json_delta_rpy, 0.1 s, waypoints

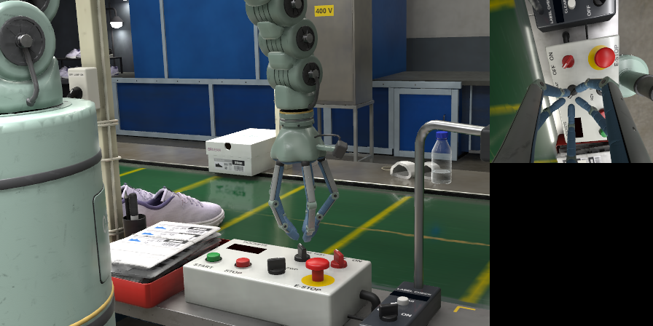R 486 224 916, 3 2 -100, -95 30 -2, 20, tips 0 -14 190, 23 -8 190, 9 12 191, -12 16 191, -18 -6 190. Camera 156 -912 1300, 19 96 -21, 98 -21 -5

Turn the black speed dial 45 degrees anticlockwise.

{"arm": {"position": {"x": 2.9, "y": 3.1, "z": 32.3}, "rotation": {"roll": 2.8, "pitch": -5.9, "yaw": -0.1}, "grip": 0.29, "thumb": {"thumb_x": 0.0, "thumb_y": -20.0, "thumb_z": 1.0}, "index": {"index_x": 17.0, "index_y": -6.0, "index_z": 1.0}, "middle": {"middle_x": 12.0, "middle_y": 16.0, "middle_z": 0.0}, "ring": {"ring_x": -10.0, "ring_y": 14.0, "ring_z": 0.0}, "little": {"little_x": -17.0, "little_y": -6.0, "little_z": 1.0}}}
